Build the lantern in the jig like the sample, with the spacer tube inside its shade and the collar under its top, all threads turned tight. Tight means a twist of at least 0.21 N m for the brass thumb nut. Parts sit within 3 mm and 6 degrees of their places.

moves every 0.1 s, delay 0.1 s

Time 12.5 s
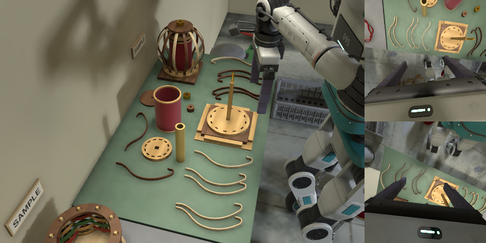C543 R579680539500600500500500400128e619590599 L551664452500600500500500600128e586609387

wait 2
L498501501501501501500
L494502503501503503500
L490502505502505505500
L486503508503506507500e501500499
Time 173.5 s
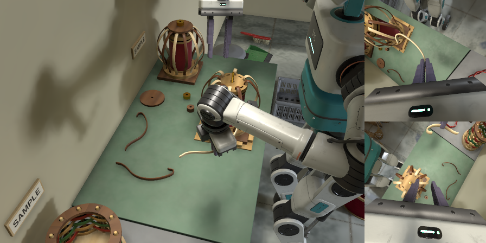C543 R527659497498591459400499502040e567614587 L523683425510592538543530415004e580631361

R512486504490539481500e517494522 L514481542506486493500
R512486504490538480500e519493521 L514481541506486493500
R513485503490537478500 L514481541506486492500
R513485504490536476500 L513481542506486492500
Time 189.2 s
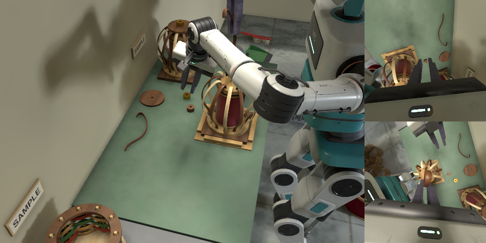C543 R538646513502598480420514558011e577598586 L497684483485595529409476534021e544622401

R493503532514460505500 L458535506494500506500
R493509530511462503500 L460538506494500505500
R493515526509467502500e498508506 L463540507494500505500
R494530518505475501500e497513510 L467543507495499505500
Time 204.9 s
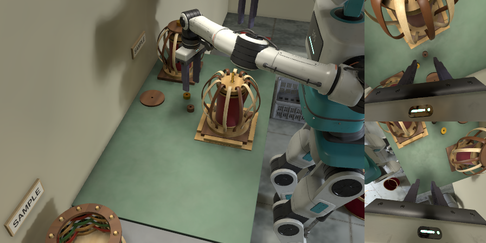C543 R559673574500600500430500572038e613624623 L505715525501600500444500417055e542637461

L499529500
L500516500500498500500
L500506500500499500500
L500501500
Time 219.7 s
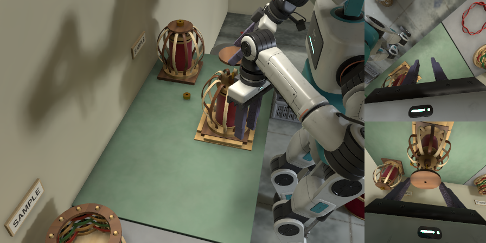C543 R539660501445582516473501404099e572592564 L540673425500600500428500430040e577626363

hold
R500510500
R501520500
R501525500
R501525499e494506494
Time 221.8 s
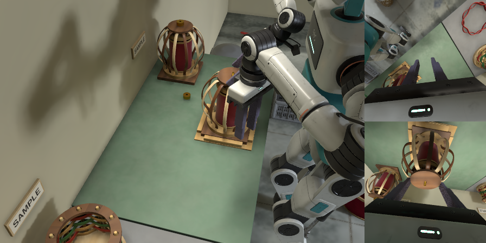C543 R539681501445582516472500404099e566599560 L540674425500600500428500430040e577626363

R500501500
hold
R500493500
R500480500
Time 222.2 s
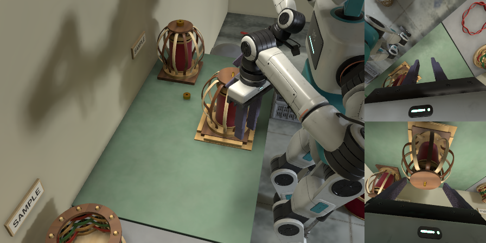C543 R539680501445582516473500404124e566598560 L540674425500600500428500430040e577626363

R499467501500500499500
R499457501499501498497
R492467509498502495500
R481494522496504492500
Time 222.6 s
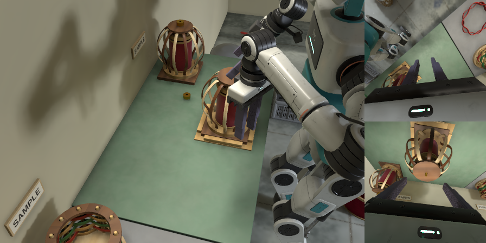C543 R538665503449584515471500404124e570595566 L540673425500600500428500430040e577626363

R472516531495505490500
R470525533496504490481
R471526532496504491470e498523529
R472526532496505491500
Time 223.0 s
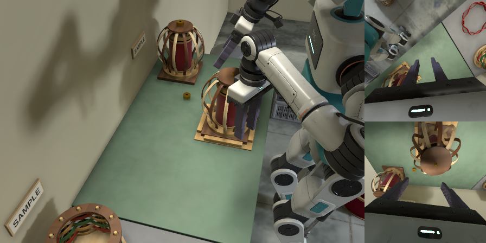C543 R527672515462591512466498406092e569605581 L540674425500600500428500430040e577626363

R472525532496505491491
R472526532496504491500
R473527530496504491494
R474530529496504492500
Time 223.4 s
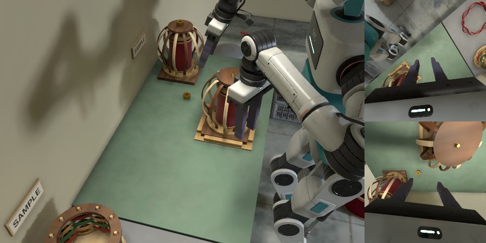C543 R515684529476597508459498409076e568616589 L540674425500600500428500430040e577626363

R476534527496504492494
R479538524497504492500
R483542519497504493494
R487545514497504494500
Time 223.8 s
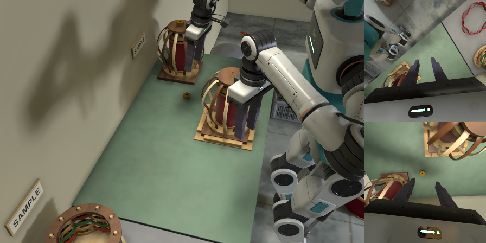C543 R505699540490599504453499412064e565628590 L540673425500600500428500430040e577626363

R491547510498503494494
R495547507499502495500e492524492
R497540503499502497500e494519493
R499528501e497512496
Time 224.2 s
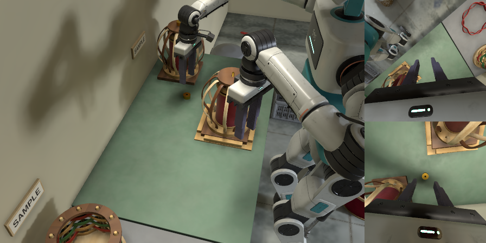C543 R502720545499600501449500414058e561638587 L540673425500600500428500430040e577626363

R500516500500500500500 Le502497500
hold
R500500500500500500500
hold
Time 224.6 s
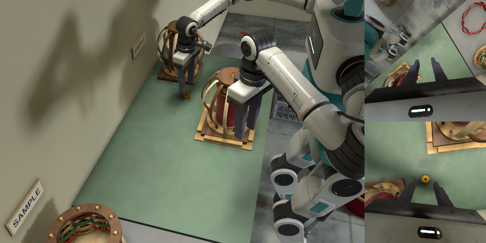C543 R501726544500600500449500414058e561640587 L540673425500600500428500430040e578625363

hold
hold
R501509499
R501518499500500500495
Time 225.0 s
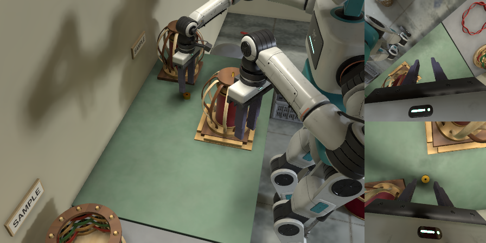C543 R502727544500600500449500414058e561640586 L540673425500600500428500430040e578625363

R501522499
R501521499500500500489
R501517499
R500513500
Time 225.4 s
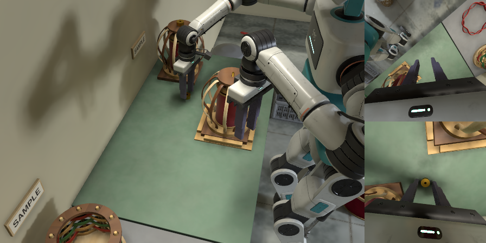C543 R502736544500600500449500414047e560645585 L540674425500600500428500430040e578625363

R500507500
R500504500500500500460
R500501500500500500460
R500501500500500500470
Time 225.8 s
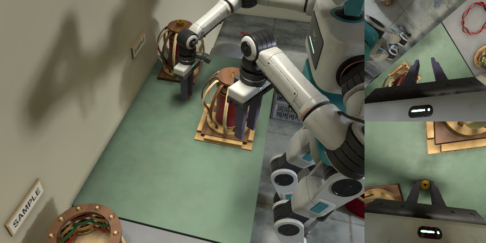C543 R502738544500600500449500414030e560646585 L540673425500600500428500430040e578625363

hold
R500499500
R500487500
R500472500500499500500
R500458500500496500500
R500450500500492500500
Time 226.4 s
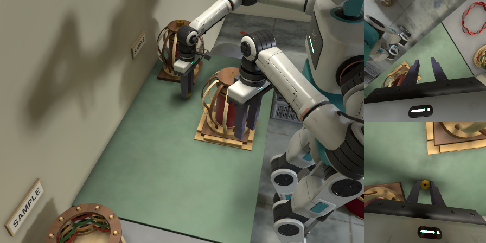C543 R502730544500600500450500413030e561641587 L540674425500600500428500430040e578625363

R500446500500490500500
R500446499500489499500
R500446499500489499500
R501447498500488500500
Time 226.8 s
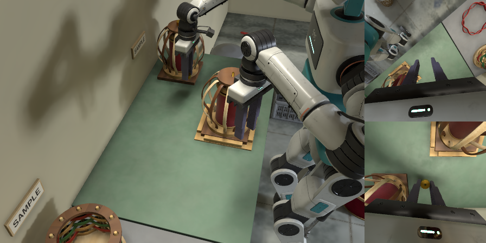C543 R502704544500600500466500406029e562630588 L540674425500600500428500430040e578625363

R506448494500485500500
R511450489500481499500
R518456480500477500500e503478494
R524464472500473500500e504479494
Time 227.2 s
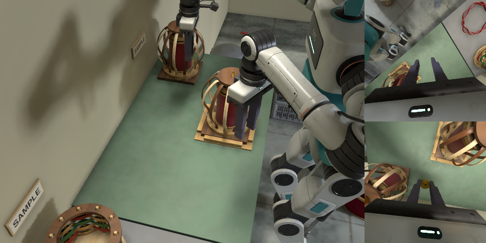C543 R507682539500600500494500400029e564621587 L540674425500600500428500430040e578625363

R530472467500471500500
R532478465500470499500
R533481464500469499500
R533481462500469499500
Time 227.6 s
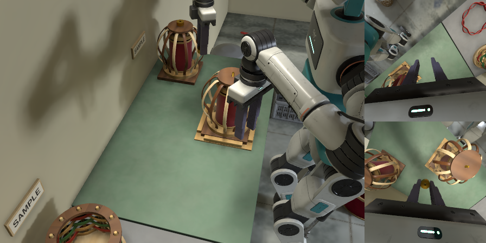C543 R520671523500600500539500408029e565615583 L540673425500600500428500430040e578625363

R534481462500470500500
R533481463500470500500
R531482467500472499500e498489481
R526484471499476499500e498490482
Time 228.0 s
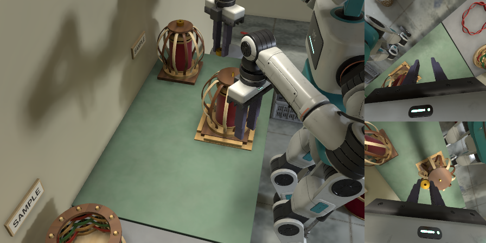C543 R533664509499600501572501431029e563610575 L540674425500600500428500430040e578625363

R519489479499483499500e498494487
R512494487500490500500
R505497494500495500500
hold
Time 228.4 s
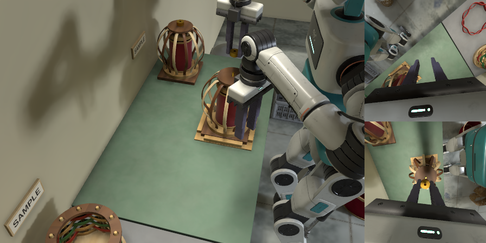C543 R540660501500600500586501449029e563608571 L540673425500600500428500430040e578625363

hold
hold
hold
R500512500
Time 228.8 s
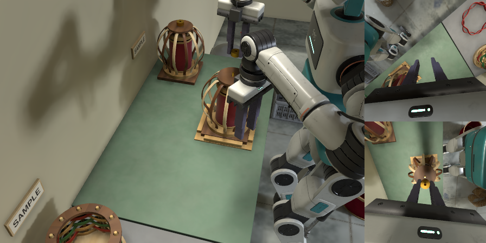C543 R540660501500600500586500450029e563608571 L540674425500600500428500430040e578625363

R499524501
R499529501
R500527500
R500520500
